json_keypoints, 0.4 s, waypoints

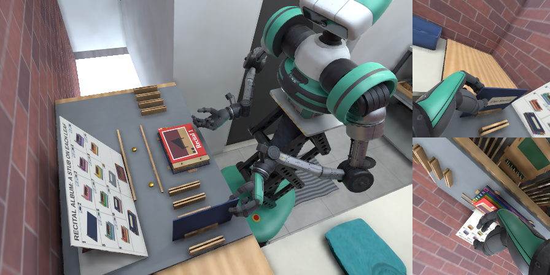R 419 -127 138, 87 0 49, 49 0 -87, 26, tips 15 26 124, 24 67 125, 6 67 125, -10 41 66, -21 39 60. L 465 291 133, 91 -1 -42, -1 -100 0, 9, tips 15 -36 125, 24 -60 126, 6 -60 125, -10 -41 66, -21 -39 60. Base. Camera 756 578 868, -33 -59 -74, -92 38 11
{"right": {"points": [314.2, -126.7, 78.9, 407.3, -127.2, 158.1, 429.9, -127.1, 118.1], "thumb": [15.1, 26.3, 124.3], "index": [23.8, 67.4, 125.3], "middle": [6.2, 67.1, 125.2], "ring": [-9.8, 40.6, 66.1], "little": [-21.4, 38.7, 60.0]}, "left": {"points": [355.8, 291.3, 183.3, 464.6, 275.8, 132.9, 464.8, 305.2, 133.0], "thumb": [14.7, -35.5, 124.9], "index": [23.9, -59.8, 125.5], "middle": [6.2, -60.0, 125.3], "ring": [-10.0, -40.5, 65.8], "little": [-21.0, -38.7, 59.7]}, "base": [0.0, 0.0, 0.000]}

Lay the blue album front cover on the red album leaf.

{"right": {"points": [314.1, -126.6, 79.0, 407.2, -127.1, 158.2, 429.9, -127.1, 118.1], "thumb": [15.0, 26.4, 124.3], "index": [23.7, 67.6, 125.4], "little": [-20.8, 39.2, 59.6]}, "left": {"points": [355.6, 291.4, 183.2, 464.4, 280.6, 132.8, 464.6, 300.6, 132.8], "thumb": [14.7, -42.6, 124.9], "index": [23.6, -53.1, 125.3], "middle": [6.2, -52.2, 125.4], "ring": [-10.0, -40.5, 65.5], "little": [-20.7, -38.7, 59.7]}, "base": [0.0, 0.1, 0.000]}
